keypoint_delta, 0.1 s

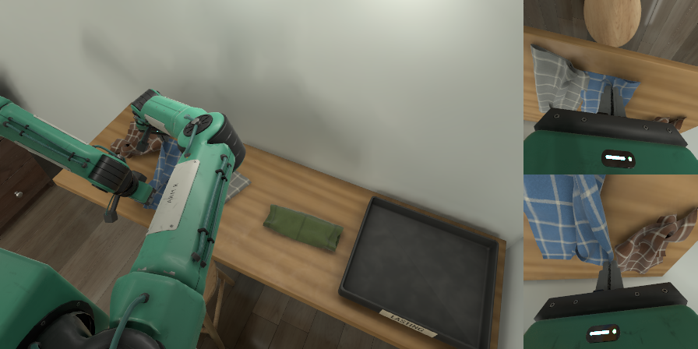R -304 841 770, -7 94 34, -99 -10 9, 2. L -328 877 562, 14 95 27, -91 2 41, 2. Base. Camera 927, 0 80 60, 100 0 0

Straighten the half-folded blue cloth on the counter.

R502497505502500501494499501 L498498501504500498495500501 B500500500
